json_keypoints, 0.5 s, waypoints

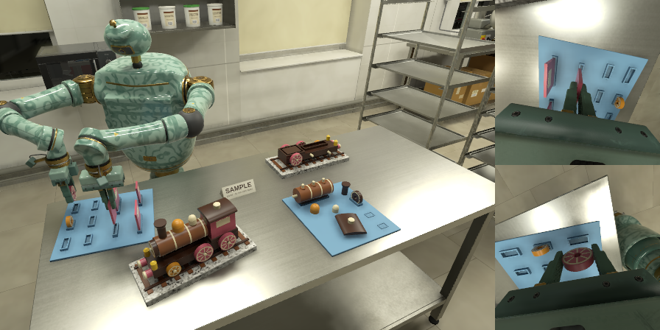R 501 -143 77, 1 0 -100, -92 -40 -1, 52. L 595 58 119, 0 0 -100, 34 -94 0, 5. Base. Camera 1310 564 719, -85 -10 -52, -11 99 -1
{"right": {"points": [500.1, -142.8, 196.7, 533.9, -128.1, 76.9, 467.4, -156.9, 76.5]}, "left": {"points": [594.5, 58.7, 239.3, 599.2, 46.4, 119.4, 590.7, 70.2, 119.3]}, "base": [0.0, 0.0, 0.000]}

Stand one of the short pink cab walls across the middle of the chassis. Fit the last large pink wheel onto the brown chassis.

{"right": {"points": [505.7, -31.5, 239.4, 530.2, -6.5, 119.6, 482.7, -55.8, 119.2]}, "left": {"points": [594.2, 179.2, 291.5, 593.5, 169.7, 171.4, 595.0, 189.9, 171.5]}, "base": [0.0, -0.1, 0.000]}
